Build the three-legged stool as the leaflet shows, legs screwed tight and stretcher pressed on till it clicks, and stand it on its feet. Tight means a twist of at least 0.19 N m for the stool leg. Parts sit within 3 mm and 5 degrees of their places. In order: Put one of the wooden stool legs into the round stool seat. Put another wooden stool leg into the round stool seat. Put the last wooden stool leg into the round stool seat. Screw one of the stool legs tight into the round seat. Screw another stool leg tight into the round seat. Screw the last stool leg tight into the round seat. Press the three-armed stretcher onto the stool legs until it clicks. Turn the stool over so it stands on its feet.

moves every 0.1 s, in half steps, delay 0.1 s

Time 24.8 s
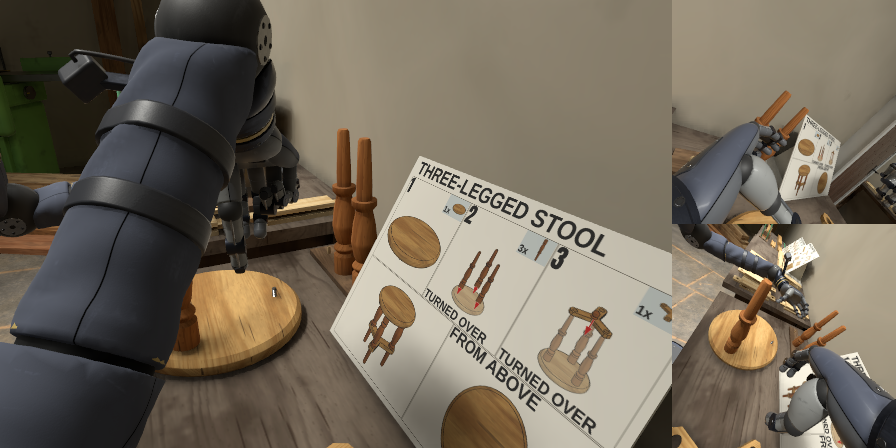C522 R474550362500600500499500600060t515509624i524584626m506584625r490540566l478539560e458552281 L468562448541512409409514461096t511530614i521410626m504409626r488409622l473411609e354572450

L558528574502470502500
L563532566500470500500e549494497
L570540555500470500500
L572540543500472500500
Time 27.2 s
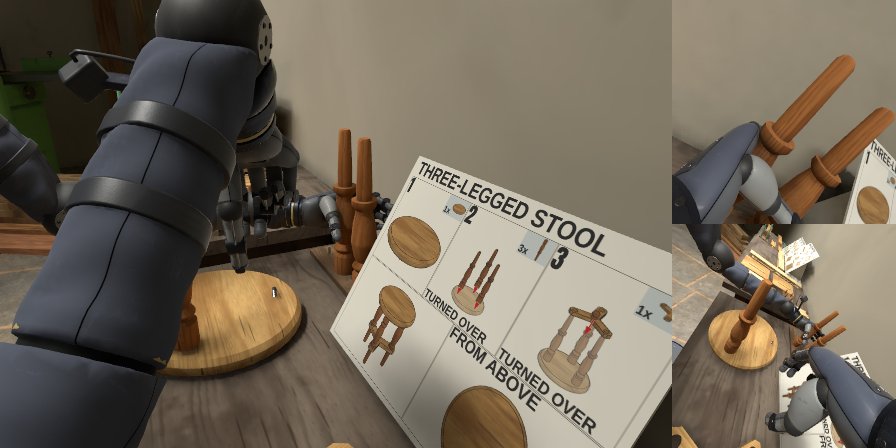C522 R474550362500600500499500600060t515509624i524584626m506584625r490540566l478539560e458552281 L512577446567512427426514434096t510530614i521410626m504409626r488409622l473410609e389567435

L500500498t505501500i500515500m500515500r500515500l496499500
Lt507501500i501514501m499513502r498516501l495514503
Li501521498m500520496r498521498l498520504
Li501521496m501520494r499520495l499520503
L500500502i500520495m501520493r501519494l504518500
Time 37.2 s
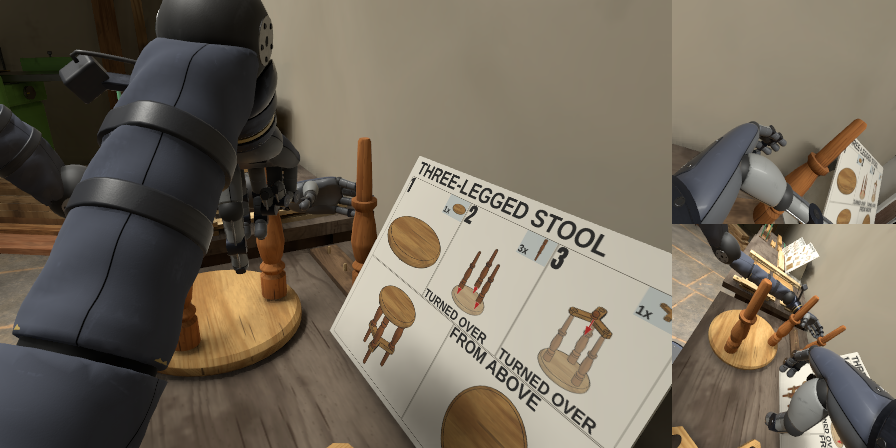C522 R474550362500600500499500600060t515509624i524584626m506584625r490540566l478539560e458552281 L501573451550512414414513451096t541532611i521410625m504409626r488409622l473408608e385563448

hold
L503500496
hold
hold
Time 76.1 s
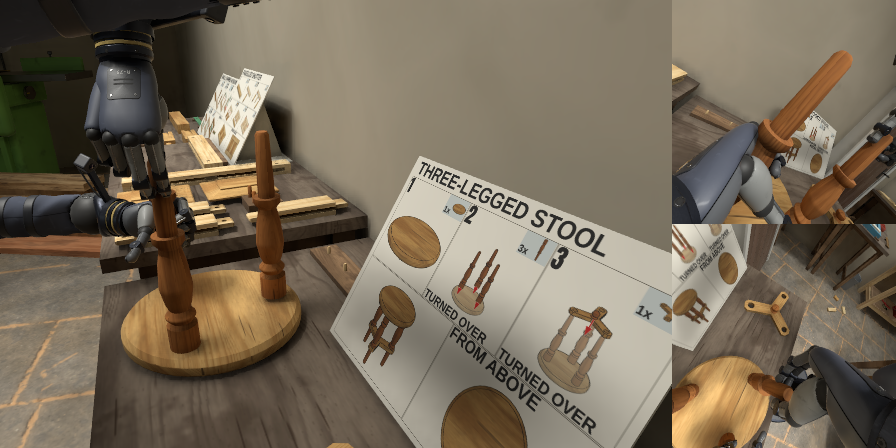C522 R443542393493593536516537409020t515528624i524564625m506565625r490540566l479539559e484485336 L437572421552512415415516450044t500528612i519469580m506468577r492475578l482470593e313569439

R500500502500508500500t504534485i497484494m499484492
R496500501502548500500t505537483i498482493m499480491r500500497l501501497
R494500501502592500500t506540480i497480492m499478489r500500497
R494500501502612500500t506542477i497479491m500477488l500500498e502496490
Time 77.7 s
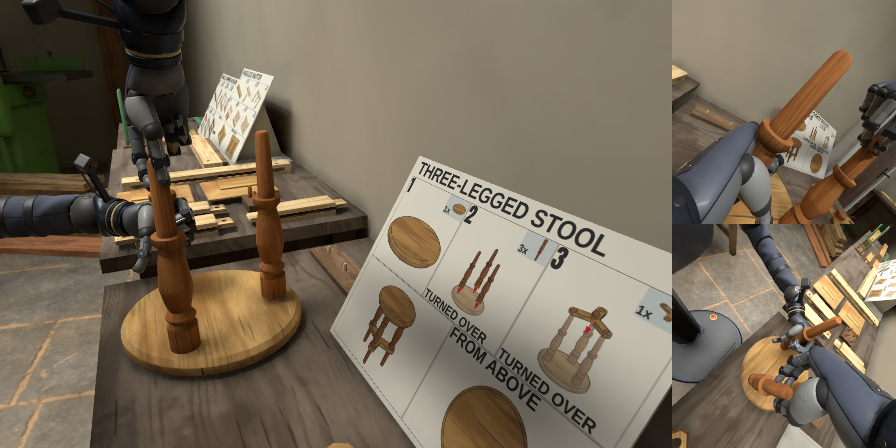C522 R443542394515593466461537585017t512531624i524562625m505564624r490542556l478542551e483473322 L437572421552512415415516450041t471523601i520465573m506468577r492475578l481471590e313569439

R509500497498618498500t507530488i497487496e480450499
R507500497496618497500i497486495m500486494e480454509 Lt518503510l502500499
R507502495496616499500t507529488e477456517 Lt517502510l502500498
R505502495496616499500t507528489i498486495m501486495 Lt515500509
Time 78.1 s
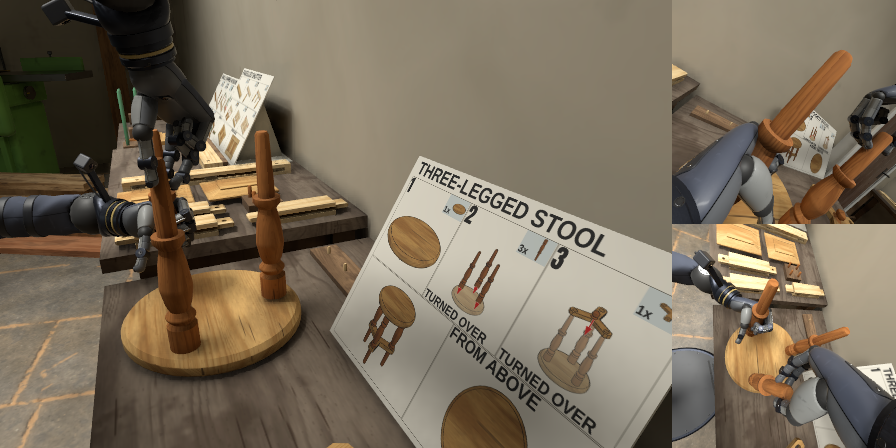C522 R443542394483593467540537584017t512531624i523562625m505564624r490543556l478542551e480464321 L437572421552512415415516450042t478524606i520465573m506468577r492475578l481471590e313569439

R503502494496618499500t507527489i498487495m501487495 L498506500t512498505l502500498
R503502494496618499500e475464535 Ll502500498
R501502494498616502500t506526490i497488496m500488495 Lt505502501
R499502494498616502500t506525490m500489496e474472537
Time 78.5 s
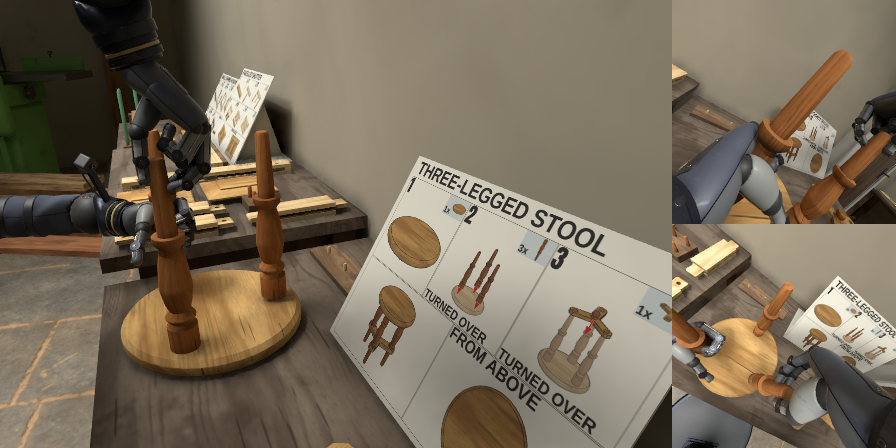C522 R443542393464593492590537523017t513531624i524562625m506564624r490543556l478542551e475456326 L437572420552512415415516450041t494523613i520465573m506468577r492475578l482471588e313569439

R499502496498610502500
R498502498498570502500
hold
hold
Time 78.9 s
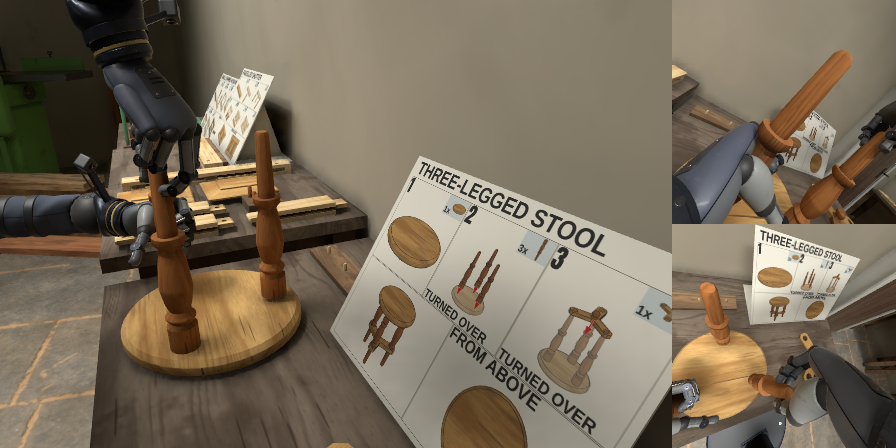C522 R443542393467593515586536465017t512531624i524562625m506564624r490543556l478542551e470451332 L437572420551512415415516451043t494525613i520465573m506468577r492475578l482471588e313569439

hold
R501472504499452504500t504513496i499494498m500494498 Lt491502495l502500499
R501442508499404504500t499500500i500499500m500499500e512500447 Lt487500494l502500498
R501424508502388502500t498498500i500500499m500501499e514502437 Lt485499493l502500497
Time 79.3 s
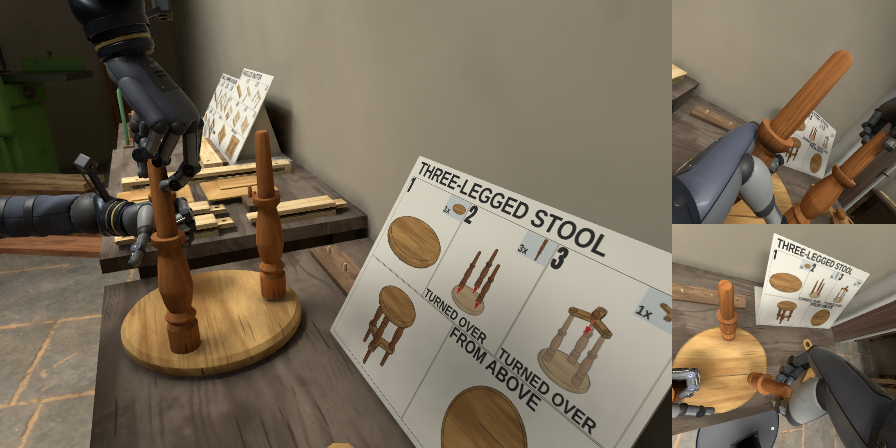C522 R443539393463593505592537486018t514531624i524563625m506564625r490543556l478542551e471451331 L437572421551512415415516450044t490526611i520465573m506468577r492475578l482471587e313569439

R500426510502386500500t498496500i500502500m500503500e516512446 Lt490498494
R507442519500384500500t500492500i500506500m500506500r500500501l500500501e522526465 Lt492496496
R519458533500386500500t502490501i500509501m500508501r500500503l500498504e524538487 L500506500t495495500l501499498
R533478551500390500500i500508501r500499503l500499503e532558513
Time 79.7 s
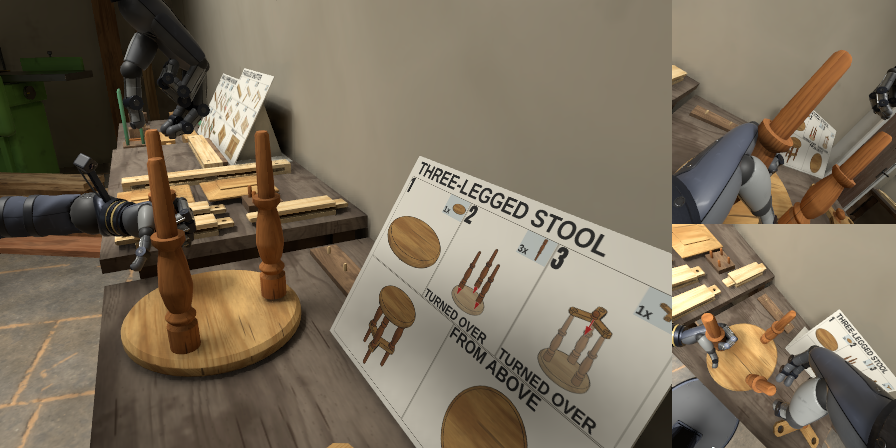C522 R445524396472593476570537561025t512526624i524566625m506568625r490542556l478542551e474453320 L437572420551512415415516451043t476525603i520465573m506468577r492475578l482471585e313568439

R545494563500394500500t502495501r500498506l500499504
R550502568500396500500i500503500r500499504 Lt509503503l502500499
R550502570500394500500r500500504l501498504 Lt514505504
R550500570500394500500t501500500r500501503e504550567 Lt515505504
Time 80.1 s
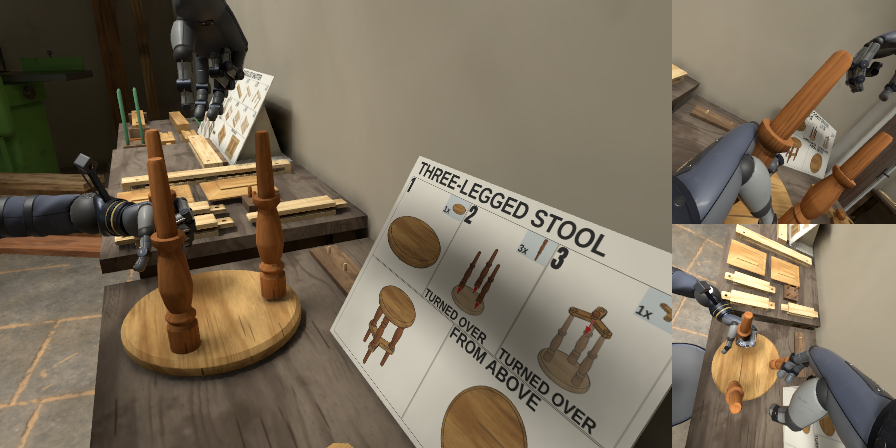C522 R455522409497593462506538592038t514520625i524573626m506573625r490541562l478540556e480466326 L437572420552512415415516450042t479524606i520465573m506468577r492475578l481471584e313568439

R548502568502396500500r500500502l501499503e495542572 Lt512503503
R545506562502394498500r500500502e491544575 Lt508502501
R539514550502388498500e485542573 Lt499499500
R527528534500386500500r500499501l500500501e482540564
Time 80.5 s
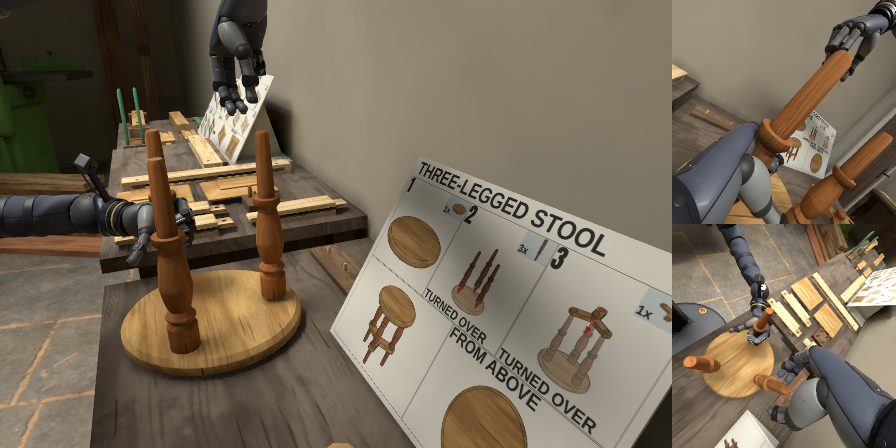C522 R467523423525593472438537569038t515520625i524573625m506573625r490541565l479539559e480477342 L437572420552512415415516450047t494528610i520465573m506468577r492475578l481471583e313568439

R514546516500384498500r500499501e487540547
R506558503502384498500e493540531
R503558496500386500500e494540525 Lt486494497
R503552496500408500500e495530517 Lt483492497
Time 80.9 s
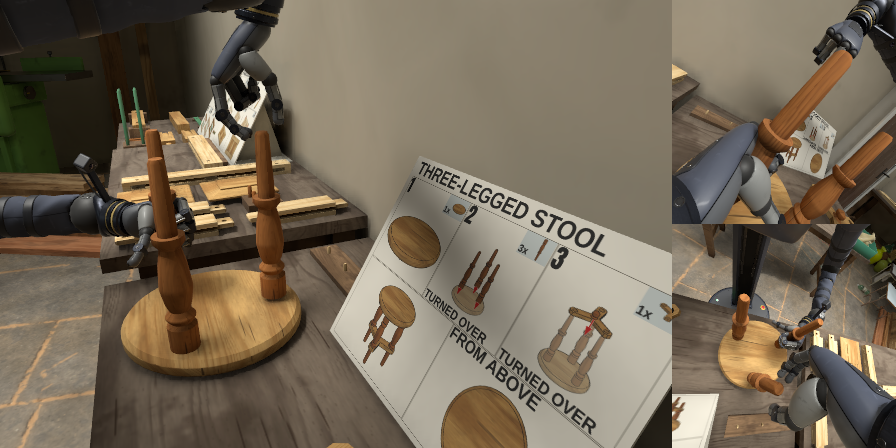C522 R470533427537593501407537497038t515520625i524573625m506573625r490540566l479539560e477486353 L437572420552512415415516450046t490527609i520465573m506468577r492475578l481471583e313569440

R502542498500452500500 Lt483492496
R500528500500486500500 Lt485493493
Lt493495496
Lt502498502
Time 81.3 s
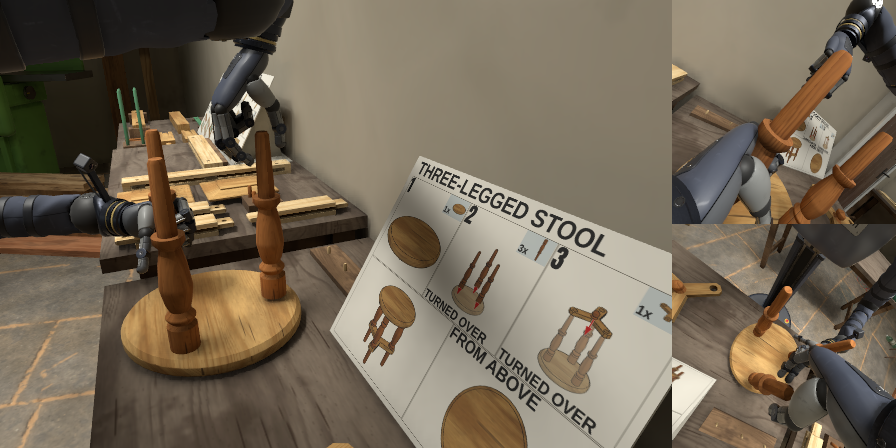C522 R470541427535593513413537468038t515520625i524573625m506573625r490540566l479539560e477491355 L437572420552512415415516450036t469518603i520465573m506468577r492475578l481471583e313569439

hold
hold
Rt500508500i500493500m500493500
Rt500505500i500498500m500498500
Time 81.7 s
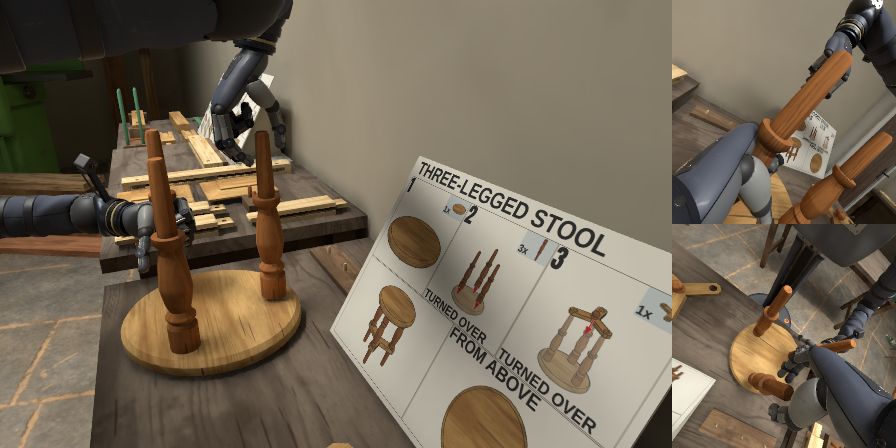C522 R470541427535593513413537468038t515520625i524573625m506573625r490540566l479539560e477491355 L437572420552512415415516450035t473517607i520465573m506468577r492475578l481471583e313569439

Rt501520495i499491498m500491497r500500498l500500498
Rt500505500i500495500m500495500r500500501l501500500
Rt500503500i500496500m500496500r500500501
Rt500499501i500502501m500501501r500500501l500500501
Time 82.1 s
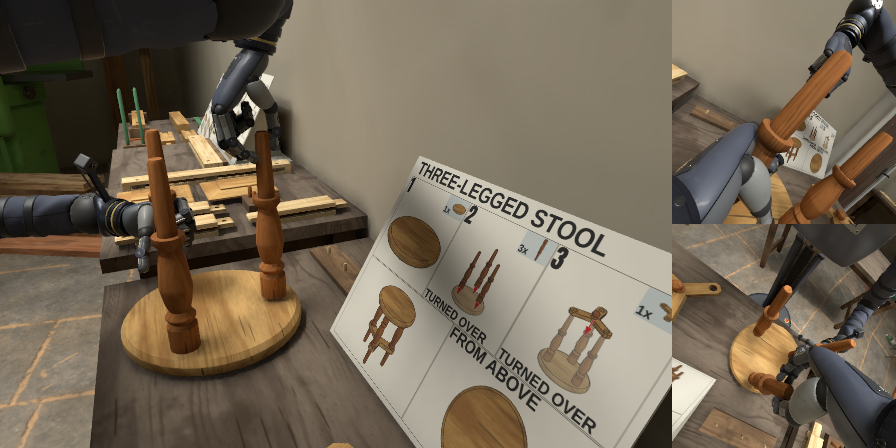C522 R470541427535593513413537468021t515530624i523566625m506566625r490540565l479539559e477491355 L437572420552512415415516450035t474517607i520465573m506468577r492475578l481471583e313569439

Rt502520493i499493498m500493497r500500498l500500499
Rt505537482i498483494m499484493r500500497l500500497
Rt506544475i497478491m499479489r500500497
R500502500t506542476m499478489r500500497l501501497
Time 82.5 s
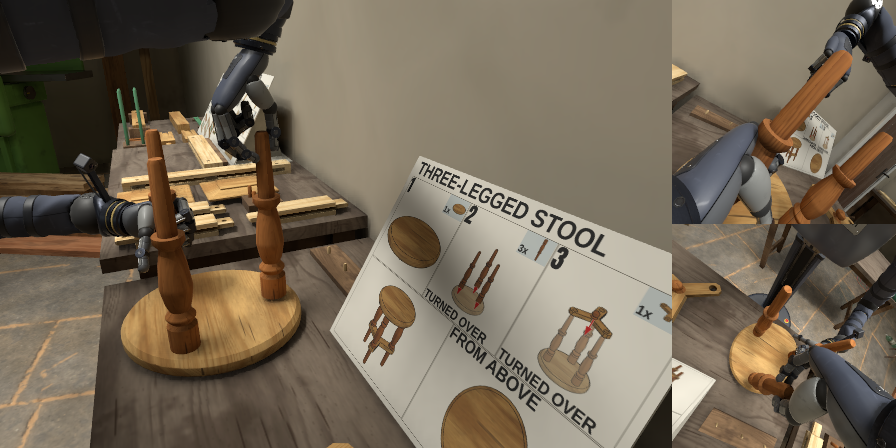C522 R470541427535593513413537468018t515532623i523564625m506566625r490540564l479539558e477491355 L437572420552512415415516450035t474517607i520465573m506468577r492475578l481471583e313569439

R500502502500522498500t507544475i497479492m499475488r500500497l501501497
R499502506500568498500r500500497
R499502506500604498500t506542477i498480492m499476489r500500497l500500498e512494477
R501502506501618496500t506539480i497483494m497479491r500500497l500500498
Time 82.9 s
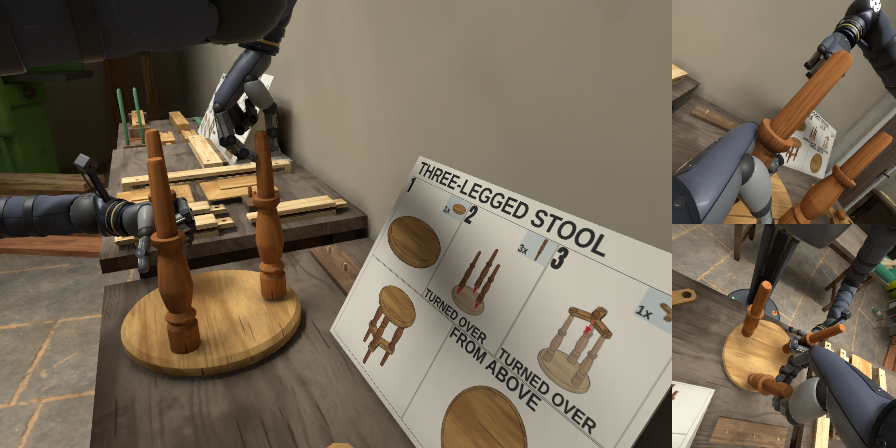C522 R470541427536593500407536498017t515532624i524563624m509566625r490540561l479540555e478492354 L437572420552512415415516450035t474517607i520465573m506468577r492475578l481471583e313569439

R503502505499618496500t506534484i497486495m496481492l500500498e513482470
R505502505498618498500t508529487i497490496m496483493r500501498l500501498
R505504507499620496500t507526490i499491497m498485494
R507502505499618496500t507524491i499491497r499501499l500501499e506468475
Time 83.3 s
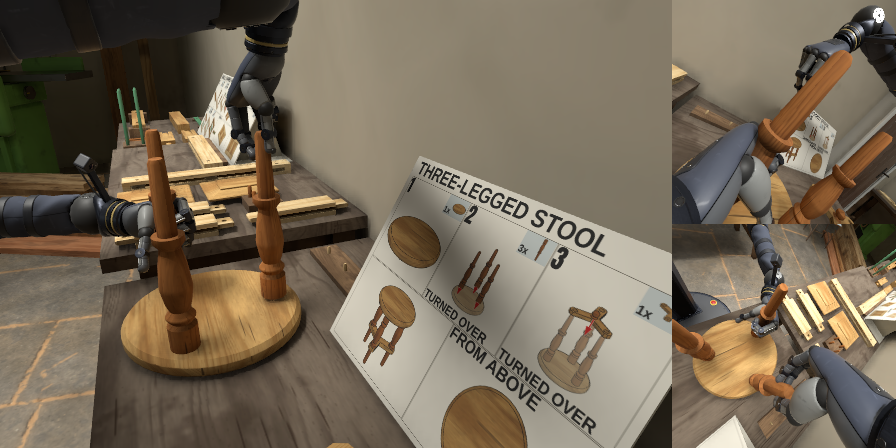C522 R470541427522593471439536571018t514532624i523563624m506566625r491541558l479540552e480489348 L437572420552512415415516450035t474517607i520465573m506468577r492475578l481471583e313569439

R508502503499618496500t506527490i499490497m499485494r499501499l500501499e501460480
R508502501498618498500t506528488i498489496m500484493e498460486
R506502499498618498500t505531486i498488496m500483493r500501499e493458495
R506502499498618500500t505532485i498487495r500501499
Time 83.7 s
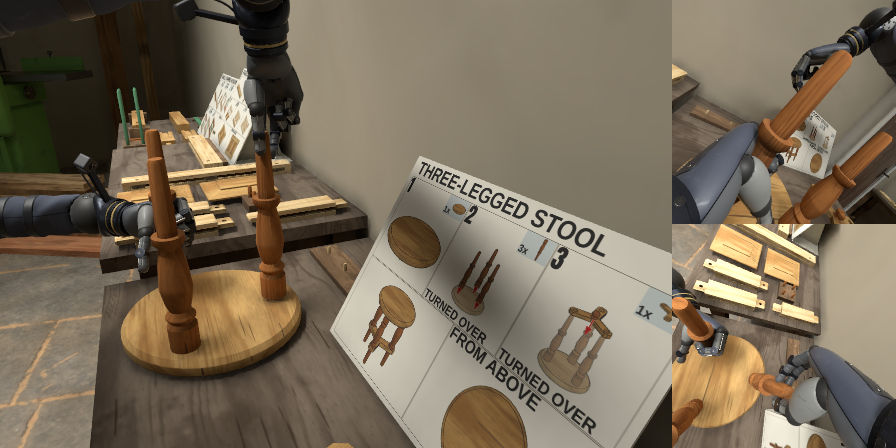C522 R470541427493593464516537591018t515531624i524563624m506565625r490542557l478542551e481482344 L437572420552512415415516450035t474517607i520465573m506468577r492475578l481471583e313569439

R505502497498618500500t505535483i498485495m500481491r500502499
R505502495498618500500t506536483e484466514
R503502496498618502500
R501502496498618502500t505534484i497487495e480476527
